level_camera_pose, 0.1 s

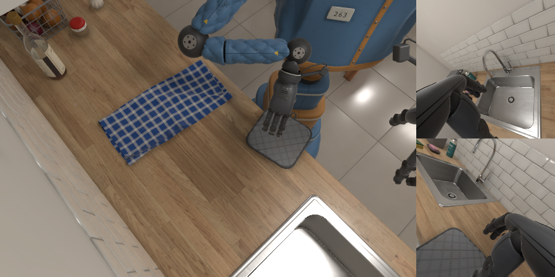R 228 862 418, 1 99 -10, -38 -9 -92, 80, tips 16 -1 124, 28 95 125, 6 95 125, -17 95 122. L 366 538 199, 0 100 -1, 7 1 100, 96, tips 17 13 122, 29 -105 124, 6 -107 125, -18 -107 121. Camera 990, 0 92 38, 100 0 0
R557716355501599490462491408080t500500500i500500500m500500500r500500500 L591634300500600499507501600096t500500500i500500500m500500500r500500500

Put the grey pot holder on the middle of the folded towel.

R557720360497598479472479406080t500501500i500499500m500499500r500499500 Li500498500r500501500
